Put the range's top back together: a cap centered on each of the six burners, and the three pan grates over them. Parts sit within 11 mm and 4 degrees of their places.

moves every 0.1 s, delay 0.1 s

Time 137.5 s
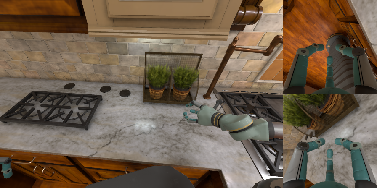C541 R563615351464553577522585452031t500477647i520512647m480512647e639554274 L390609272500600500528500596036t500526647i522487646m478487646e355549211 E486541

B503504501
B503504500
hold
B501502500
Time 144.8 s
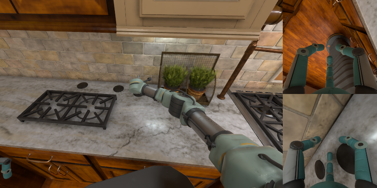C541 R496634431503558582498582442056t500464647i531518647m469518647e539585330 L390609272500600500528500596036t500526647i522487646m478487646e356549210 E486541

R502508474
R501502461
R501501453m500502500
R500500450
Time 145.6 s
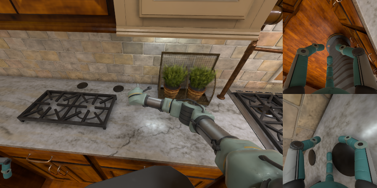C541 R495637408503557582498582443055t500464647i531517647m469517646e556596326 L390609272500600500528500596036t500526647i522487646m478487646e356549210 E486541

R500501449i500504500
R500501450
R500501452i500504500m500504500
R500501458
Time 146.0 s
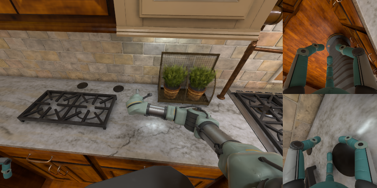C541 R494637392503557582498582443056t500464647i531517646m469517646e560602322 L390609272500600500528500596036t500526647i522487646m478487646e356549210 E486541

R500499466
R501489479m501504501
R501478490
R501467498i500503501
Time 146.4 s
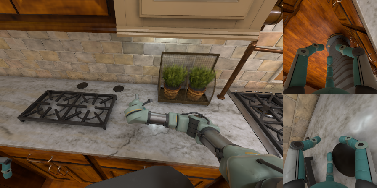C541 R494636382503557582498582443057t500464647i531520646m469520647e561605320 L390609272500600500528500596036t500526647i522487646m478487646e356549210 E486541

R502464502i500499500m500498500
R501473501i500497500
Rm500497500
R501494499
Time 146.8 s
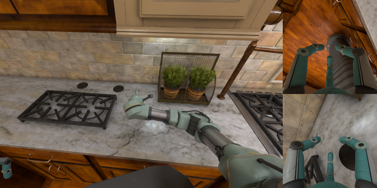C541 R494626382503558582498582442057t500464647i531519647m469519647e561603321 L390609272500600500528500596036t500526647i522487646m478487646e356549210 E486541

hold
hold
hold
B499502498
B495510492
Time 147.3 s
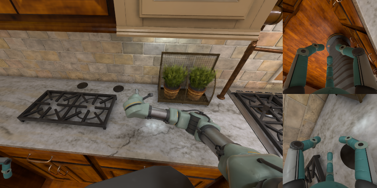C541 R494626382503558582498582442056t500464647i531518647m469518647e561603321 L390609272500600500528500596036t500526647i522487646m478487646e356549210 E486541

R501498499 B489521484
B484533475
B479543468
B476551461
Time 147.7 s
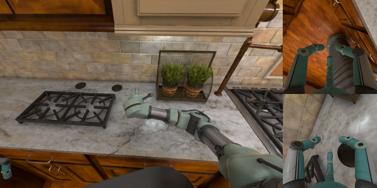C542 R493626382503558582498582442056t500464647i531518647m469518647e558603317 L389608271499600500528500596036t500526647i522487646m478487646e352549208 E486541

B473557457
B471561453
B471563452
B471562452
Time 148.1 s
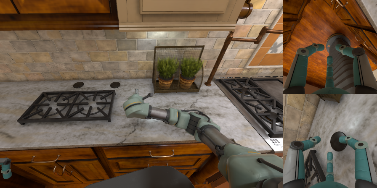C541 R494625383503558582498582443056t500464647i531518647m469518647e559603318 L390609272500600501528500596036t500526647i522487646m478487646e353549211 E486541

B473558455
B475553459
B479545465
B482536472
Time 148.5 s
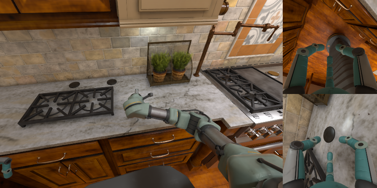C541 R494625383503557582498582443056t500464647i531518647m469518647e561603320 L390609272500600501528499596036t500526647i522487646m478487646e355549212 E486541

B487525481
B493515489
hold
hold
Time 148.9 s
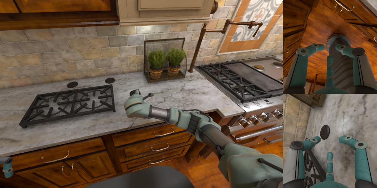C541 R495625383503557582498582443056t500464647i531518647m469518647e563603323 L391609273500600501528500596036t500526647i522487646m478487646e357549213 E486541

hold
hold
hold
hold
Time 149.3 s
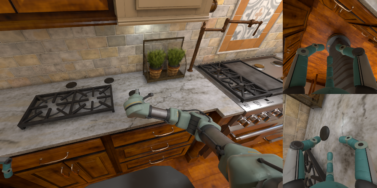C541 R494626382503558582498582442056t500464647i531518647m469518647e560603321 L390609272499600500528500596036t500526647i522487646m478487646e355549209 E486541

hold
hold
hold
hold
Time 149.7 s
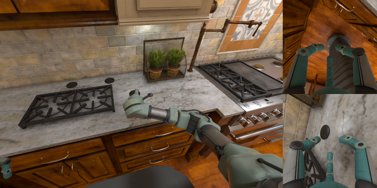C541 R494625383503558582498582442056t500464647i531518647m469518647e561603322 L390609272500600501528500596036t500526647i522487646m478487646e356549211 E486541

hold
hold
hold
R500500515500491500500
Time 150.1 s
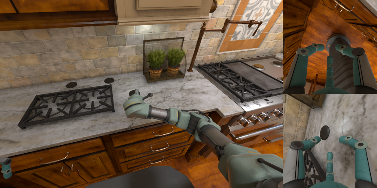C541 R494625382503558582498582442056t500464647i531518647m469518647e561603321 L390609272500600500528500596036t500526647i522487646m478487646e356549210 E486541

R500501532500482500500
R502501550500473500500e534469513
R501501557500468500500e531476508
R501500555500468501500e523481505
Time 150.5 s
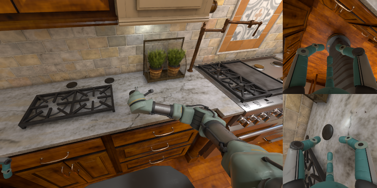C541 R493627393488558580510581443056t500464647i531518647m469518647e569595325 L390609272500600500528500596036t500526647i522487646m478487646e356549210 E486541

R500498548501471501500
R500496533501480501500
R501496518
R501497506501496501500
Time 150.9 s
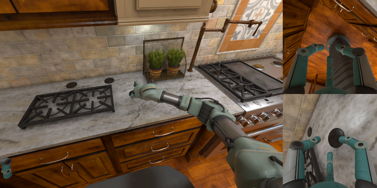C541 R492627407464558573526581448056t500464647i531518647m469518647e573589327 L390609272500600500528500596036t500526647i522487646m478487646e356549210 E486541

hold
hold
hold
R495502511
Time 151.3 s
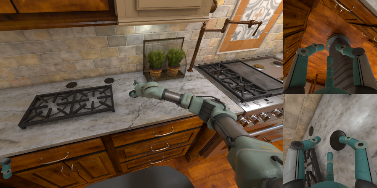C541 R492627408463557573526582449056t500464647i531518647m469518647e573589327 L390609272500600500528500596036t500526647i522487646m478487646e356549210 E486541

R488505523
R481508534
R478510538
R478512538
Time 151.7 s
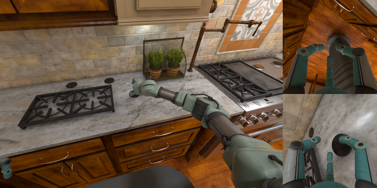C541 R487629418463557573526582449056t500464647i531518647m469518647e563587330 L390609272500600500528500596036t500526647i522487646m478487646e356549210 E486541

R481514534
R488517523
R496519509
R506516491
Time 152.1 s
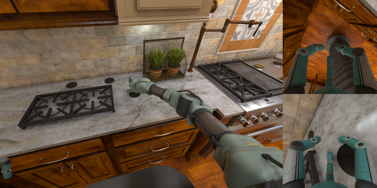C541 R482635427462557573526582449056t500464647i531518647m469518647e548586331 L390609272500600500528500596036t500526647i522487646m478487646e356549210 E486541

R515509475500500500500
R521502464
R525501456
R526500454i500503500
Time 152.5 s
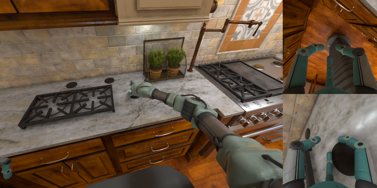C541 R486637418462557573526582449055t500464647i531516646m469516647e560591328 L390609272500600500528500596036t500526647i522487646m478487646e356549210 E486541

R526500452m500503499
R526500453i500504500
R526500453500501500500m499504499
R527500453i500504500m499504500
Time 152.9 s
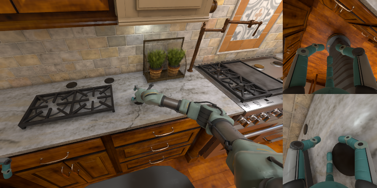C541 R494637404463557573526582449055t500464647i531516646m469517646e576596323 L390609272500600500528500596036t500526647i522487646m478487646e356549210 E486541

R527500452i500505501e537513478
R527500452
R526500453m500503501
R526501453m500503501
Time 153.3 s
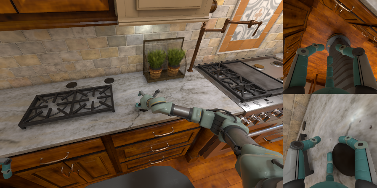C541 R502637389463557573526582449056t500464647i531517647m468518646e588599316 L390609272500600500528500596036t500526647i522487646m478487646e356549210 E486541

R526501453
R526501453
R525501455499501500500i501504500
R521501463i501505500
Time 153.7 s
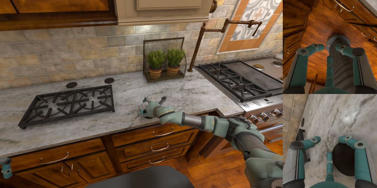C541 R510637374463557574526582449056t500464647i531517647m469518646e598600308 L390609272500600500528500596036t500526647i522487646m478487646e356549210 E486541

R516501472
R511501481
R508500487500500500500
R506492491502500501500
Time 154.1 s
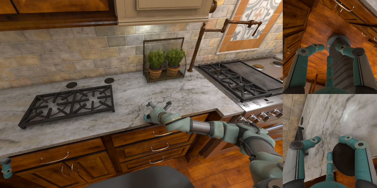C541 R514637367464557574525582449056t500464647i531518647m469518647e603600305 L390609272500600500528500596036t500526647i522487646m478487646e356549210 E486541

R506484490503500502500
R511482478504500502500
R519487463504500502500i500499500m500499500
R525494450504500502500i500497500m500498500
